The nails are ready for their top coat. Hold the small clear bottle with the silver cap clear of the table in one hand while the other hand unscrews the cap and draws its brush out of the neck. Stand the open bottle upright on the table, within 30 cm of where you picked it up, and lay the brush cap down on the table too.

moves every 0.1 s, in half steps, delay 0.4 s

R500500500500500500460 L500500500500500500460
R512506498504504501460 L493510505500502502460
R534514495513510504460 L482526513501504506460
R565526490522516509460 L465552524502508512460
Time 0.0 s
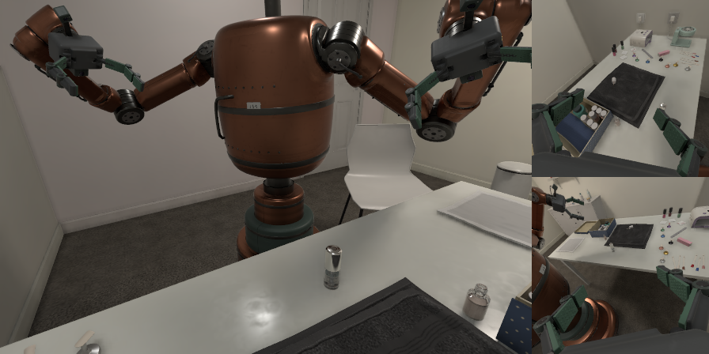C521 R414503405569557455445501416138e368522501 L580513351468558425426535558138e633534455

R595536485528522512460 L453576534503512518460
R614544480532528513460 L441594538503514520460
R624548480534530513460 L435602539503514522460
R626548478532532513461e514468409 L435606537503514522460
R628550480533534515500e524468393 L437610534505514521468
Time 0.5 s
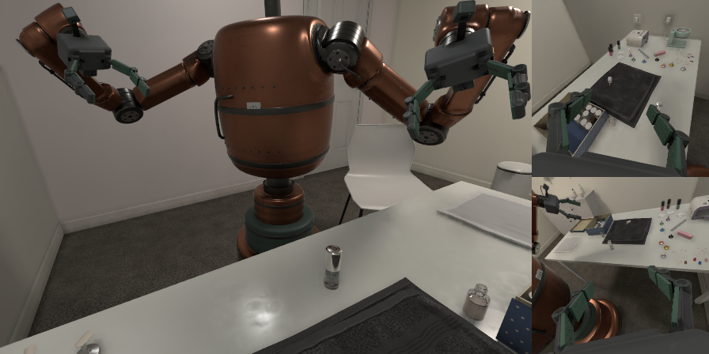C521 R421506404565562456440505420109e368521500 L576518353464557426427532560110e630538458

R628550480531536515500e538466379 L440612530505514521500
R628550480529536516500 L441614524505516519500
R626550478527536516500 L442616517503516520500
R626550478527538516500 L445618513503516520500e411532538
R618546479525538516500 L452612506505514521500e423530522
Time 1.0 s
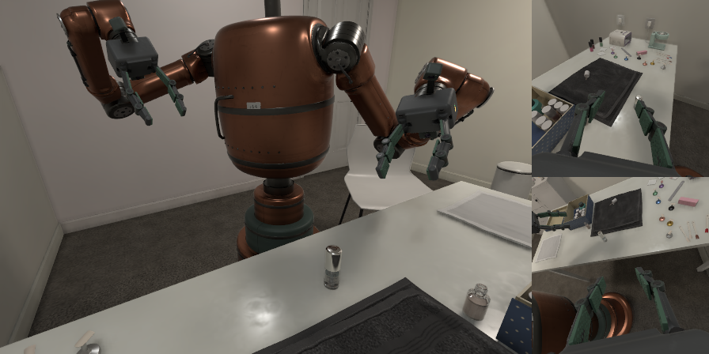C521 R447516400548578460423515438063e369514485 L563540360449552432429519568065e611554475

R607540483523540519500 L460600500505514521500
R585530489519536517500 L469580497505512519500
R564524492517532516500e571444422 L477562496504512515500
R540516496512524510500e545448450 L487540496502508510500
R520508497
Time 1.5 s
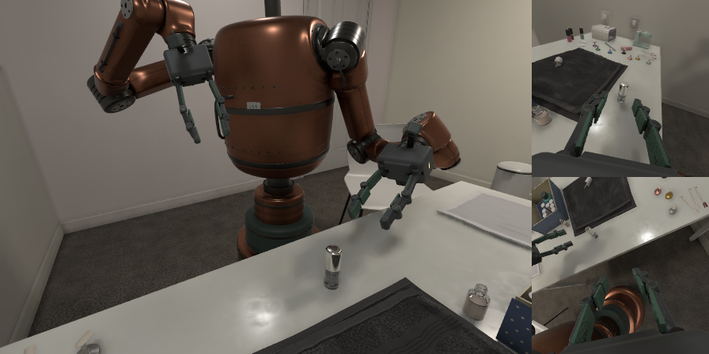C521 R473527396527590467408515464056e384506457 L552564363434545439435507576055e591562485

hold
hold
L500500500502500500500
L500500500
hold
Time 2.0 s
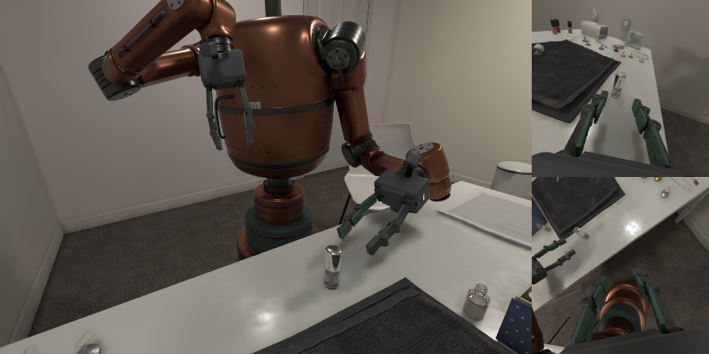C521 R483531394513595472402508483056e398497441 L548575362427539444440500580055e585565484

hold
R500500500501516496500 L491506491
R500500500505532491500 L482514478
R502500500506548485500e502504500 L468522465
R500500500507558483500e498486498 L459528456
R500500502509562482500 L452530453
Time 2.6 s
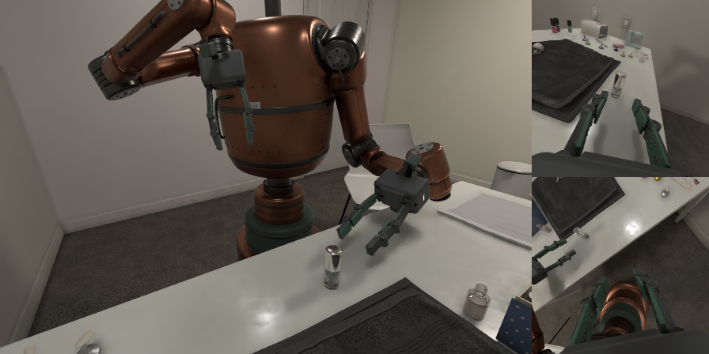C521 R484531394513595472402509483056e398496441 L548575362427539445440500580055e585565483

R498498502509564480500 L450532453
R500498500509564480500 L453528459
R500498500507564481500 L458524466500500500484e473516468
R500500500509564482500e500490498 L468518475
R500500502509562482500e494482501 L475514482500500500460
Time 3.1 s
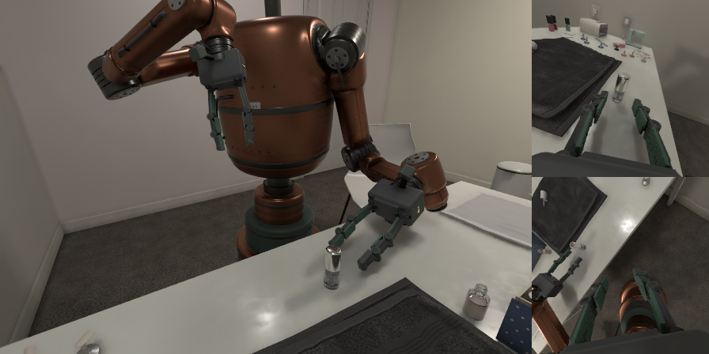C521 R484531394513595472403518516056e398496441 L542579355426539445440500580055e583568477

R498500500507558483500 L484508488500500500460
R500500502506552485500 L493504495500500500460
R500500500504536489500
L500500500
hold
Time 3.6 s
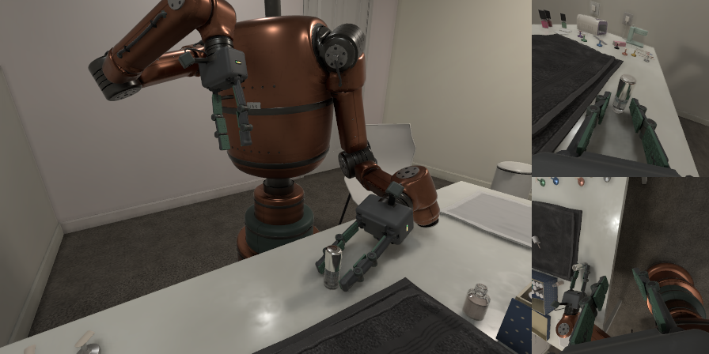C521 R484531394513595472423527558056e398496441 L533584348426539445440500580039e579571470

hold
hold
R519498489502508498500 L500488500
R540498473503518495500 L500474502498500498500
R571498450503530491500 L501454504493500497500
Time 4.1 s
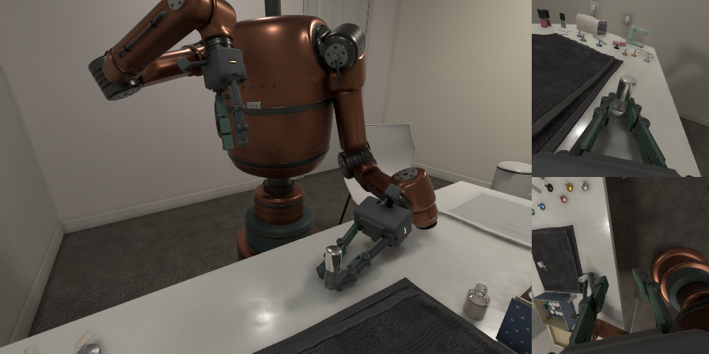C521 R484531394513595472442530576056e398497441 L533585347426539445440500580026e578571469

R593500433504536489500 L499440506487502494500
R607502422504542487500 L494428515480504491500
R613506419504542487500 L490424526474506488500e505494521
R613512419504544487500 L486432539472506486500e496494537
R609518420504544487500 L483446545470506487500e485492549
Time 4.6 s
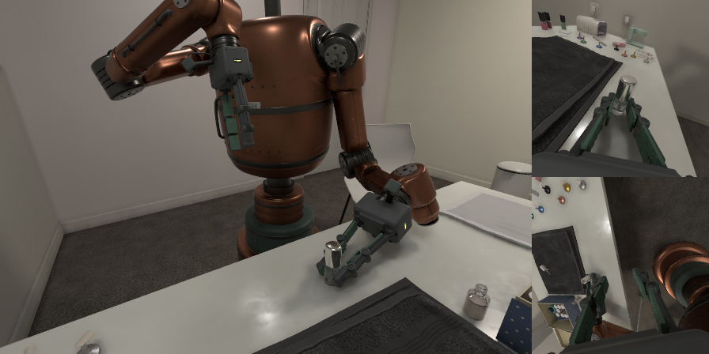C521 R489531390513595473449530581056e403496437 L532581347427539444440501580026e579571470

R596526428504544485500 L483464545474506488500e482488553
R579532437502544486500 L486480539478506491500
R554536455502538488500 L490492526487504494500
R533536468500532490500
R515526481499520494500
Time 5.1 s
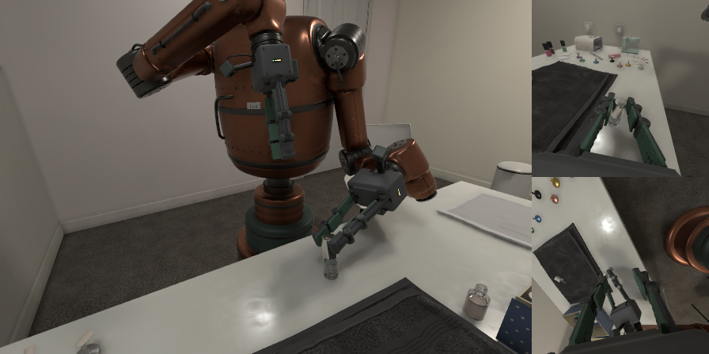C521 R512533374513596473478529593056e428495426 L531568353428536440443520580027e580570475

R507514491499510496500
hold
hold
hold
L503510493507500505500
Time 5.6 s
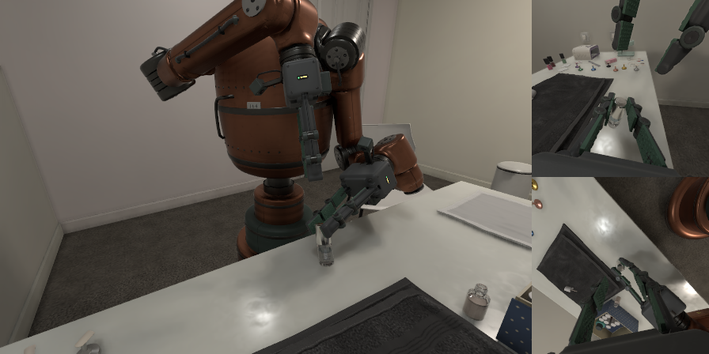C521 R524540365513595473505527596056e441497424 L528565358428533439447530579027e577568482

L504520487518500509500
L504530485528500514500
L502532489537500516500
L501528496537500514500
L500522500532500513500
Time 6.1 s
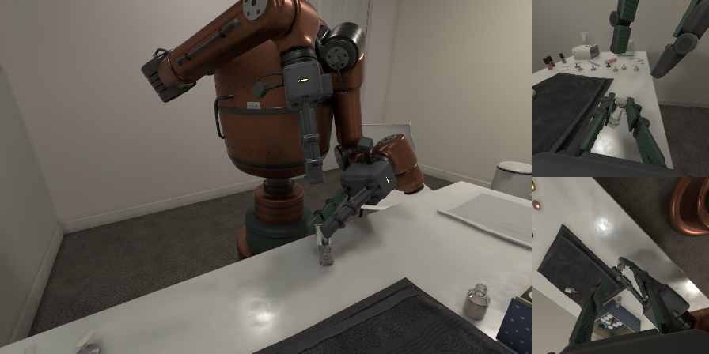C521 R524540364513595472507527596056e441497424 L529566358428534439446529579026e577568481

hold
L498506500511500504511
hold
hold
hold
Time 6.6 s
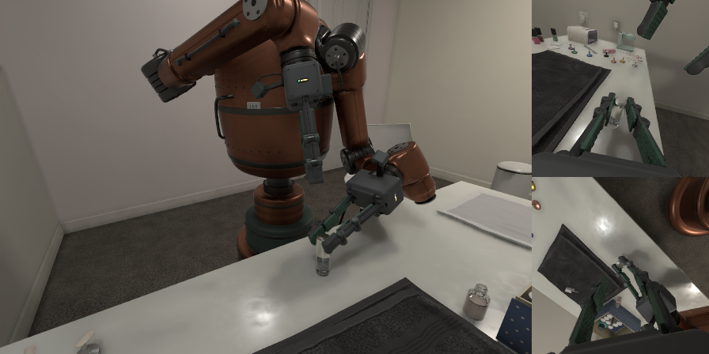C521 R524540364513595472507527596056e441497424 L529572356424539447445505583026e582569474

L500500500
L500508502
L500520502
L500532502e481504511
L500540502
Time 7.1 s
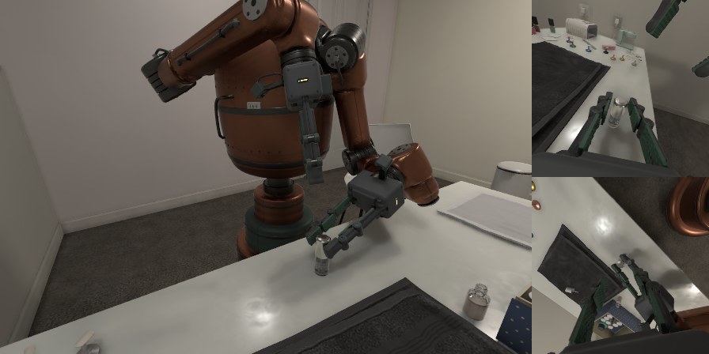C521 R524540364513595472507527596056e441497424 L529573355423540449445500583037e582569473

L500544502
L502544502
L502538502
L502530502
L500518500
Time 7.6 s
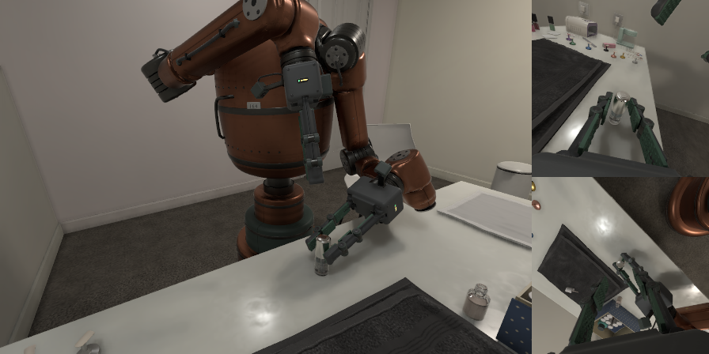C521 R524540364513595472507527596056e441497424 L529577356423539449445500583037e580570474

hold
hold
L500500500500500500463
hold
hold
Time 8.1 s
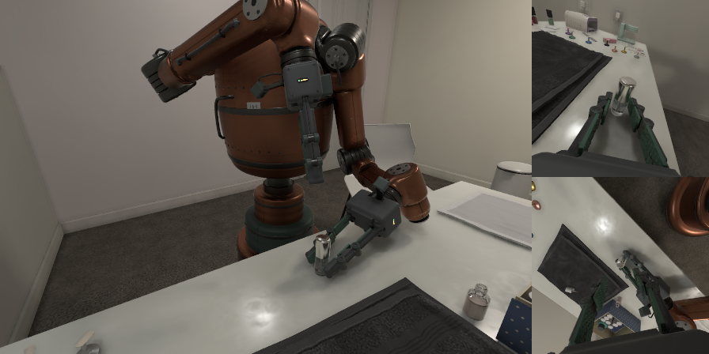C521 R524540364513595472507527596056e441497424 L529584356423539449445500583037e578570476

hold
hold
hold
hold
hold
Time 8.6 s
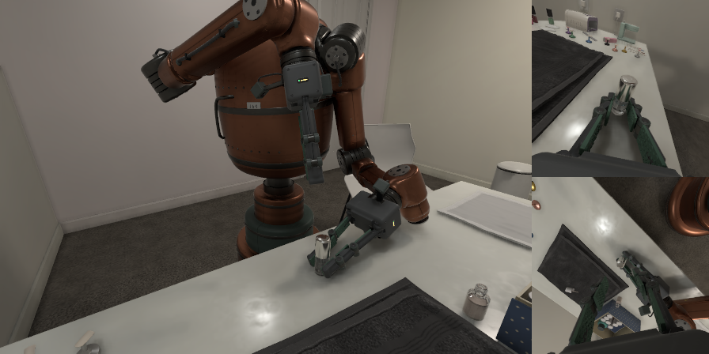C521 R524540364513595472507527596056e441497424 L529585356423539449445500583026e578570475

hold
hold
L500484500493500497500
L500468500487500494500
L498444502478500491500
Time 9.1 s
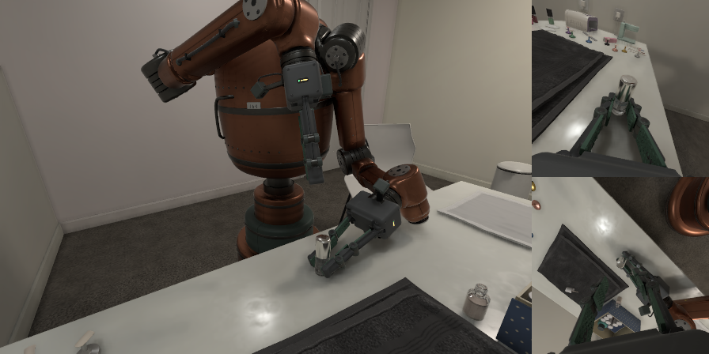C521 R524540364513595472507527596056e441497424 L530585356423539449445500583025e578570475

L499430504474500490500e497496517
L497424507470500489500e493496521
L495428509470500487500e491494522
L496440511472500488500e493494521
L496452511478500491500e493494519
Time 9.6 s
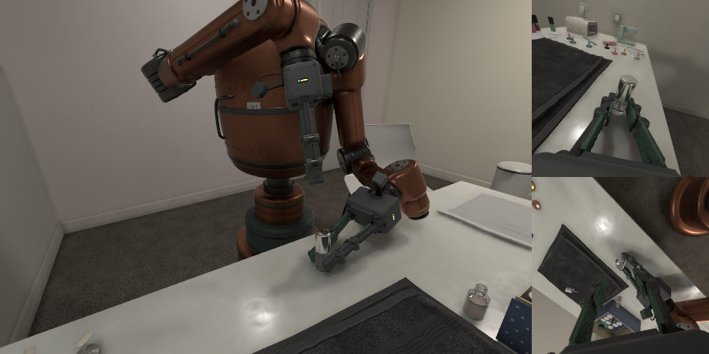C521 R524540364513595472507527596056e441497424 L529581356425539447445506583025e579569476

L497472507485500494500
L499486504
L498496502
hold
hold
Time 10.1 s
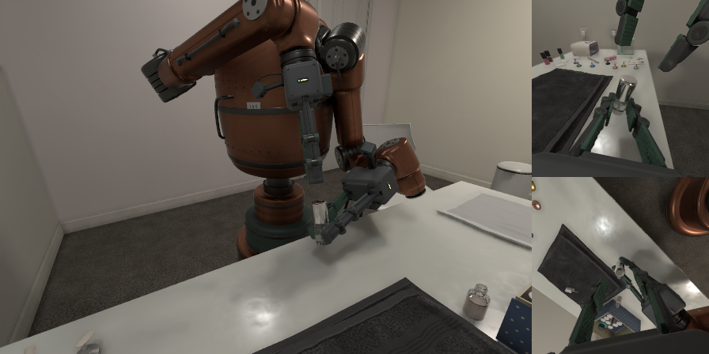C521 R524540364513595472507527596056e441497424 L529568357428535440446526580025e577568481

R501514496500508498490
R503530491501516496500
R506548487503526491500
R508554485505530491489
R506550487505530491500
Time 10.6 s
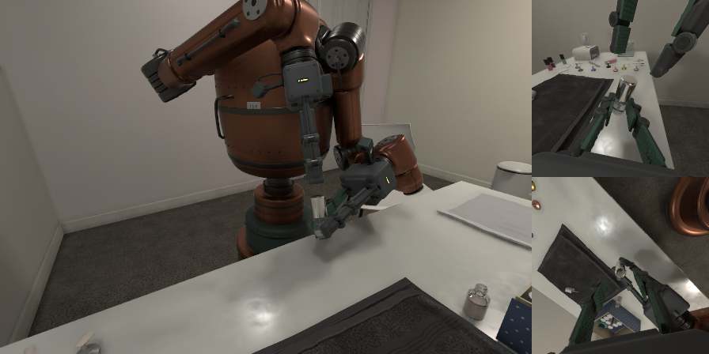C521 R524540364513595472507527596056e441497424 L528565358428533439447531579025e577568482

R506540489503524491500
R503524493501516494500
hold
hold
R500500500500500500462
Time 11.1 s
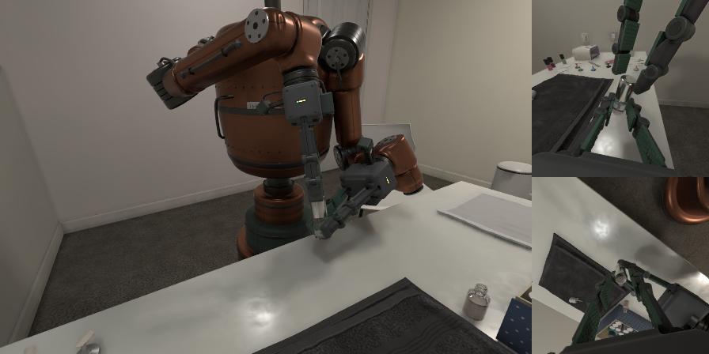C521 R525549362513595472523524594038e444502425 L528565358428533439447531579025e577568482

hold
hold
hold
R500498500
hold
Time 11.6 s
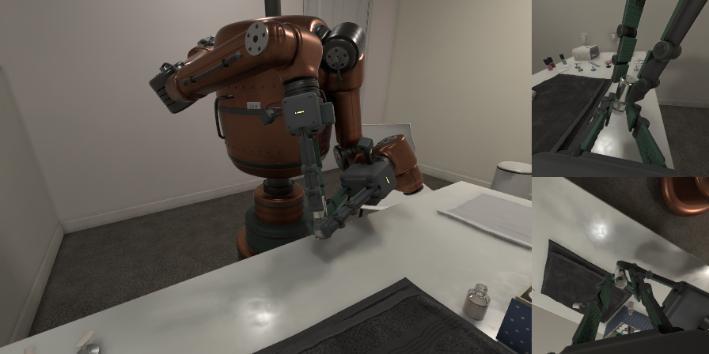C521 R525552361514595472531523592037e444504426 L528565358428533439447531579025e577568482

hold
hold
hold
hold
R500498500495470509500
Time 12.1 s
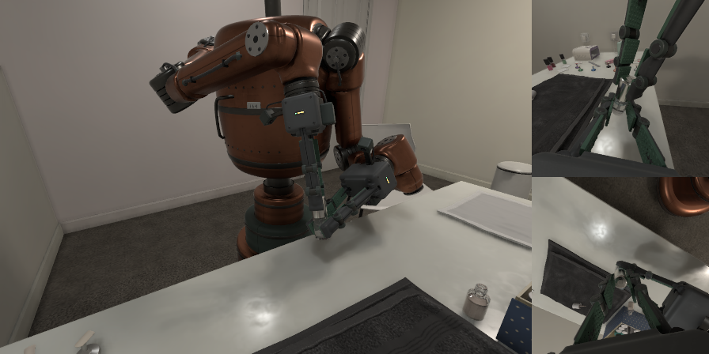C521 R525552361513595472531523593027e444504426 L528565358428533439447531579025e577568482

R500498500491436520500
R498498502485400531500
R498496502481378535500
R498496500482366539500
R500496500482364541500e493472495
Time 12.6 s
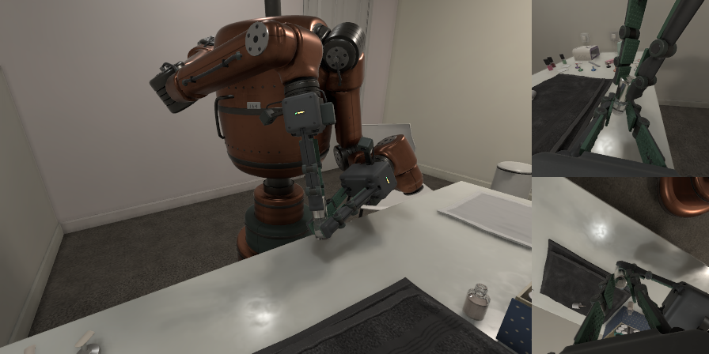C521 R525552361513595472528523593027e444504426 L529565358429533438446531578025e576568482

R500496500482364541500
R500496502480364540500
R498496502480364540500
R498496502482364539500
R498496502482362541500
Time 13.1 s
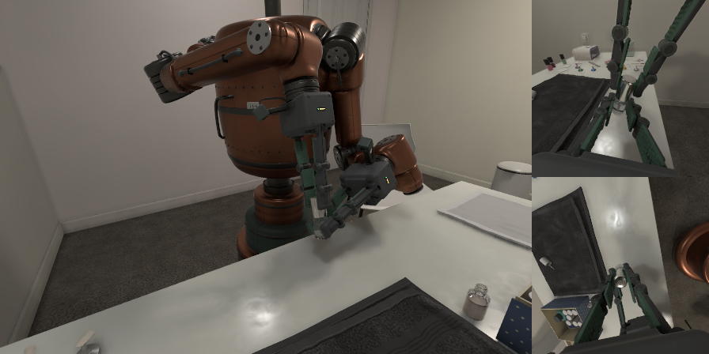C521 R525552361513595472446530578027e443497424 L528565358428533439447531579025e577568482

R500496502482362541500
R498496502482362541500
R498496502482364539500
R498494500482364539500e496482499
R498494500482364539500
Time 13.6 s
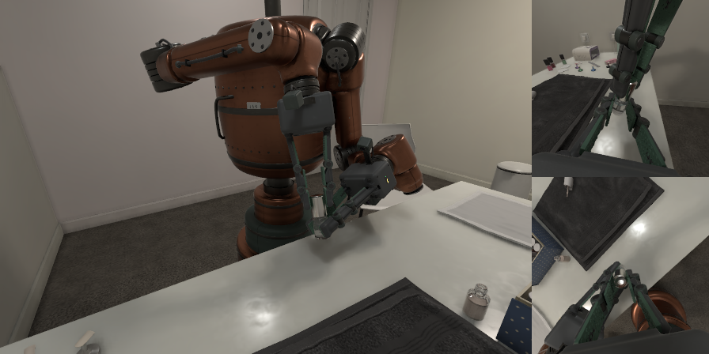C521 R525552361513595472401512492027e442492423 L528565358428533439447531579025e577568482

R498494500482364541500
R498494502480364542500
R498494502480362542500
R498496500482362541500
R498494500482362541500
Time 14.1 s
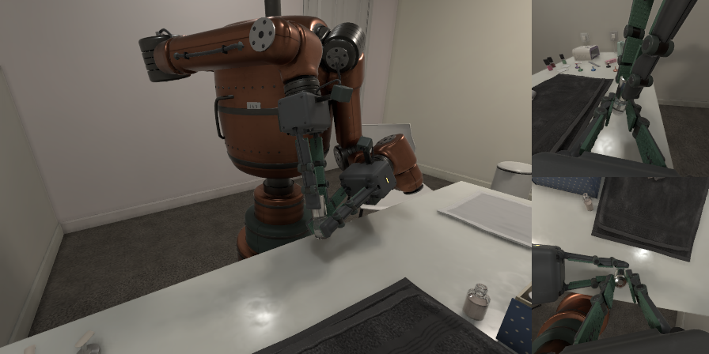C521 R525552361513595472453481414027e441487423 L528565358428533439447531579025e577568482

R498494500482364541500
R498494500482364539500e496490501
R498494500482364539500
R498494500482364541500
R498494500480364542500
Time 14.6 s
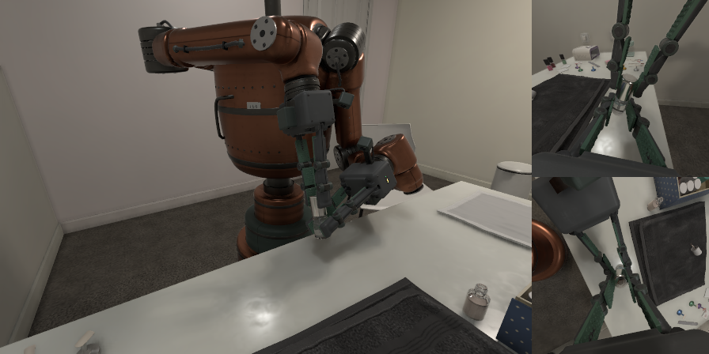C521 R525551361513595472551469420027e441482423 L528565358428533439447531579025e577568482

R498494500480364542500
R498494502482370539500
R498494502488406528500
hold
hold
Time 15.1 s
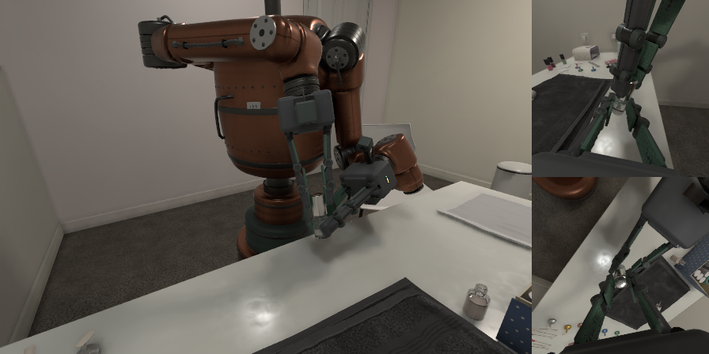C521 R525551361513595472599487504027e441480422 L528565358428533439446531579025e577568482

hold
R500494500500498500500
hold
hold
hold
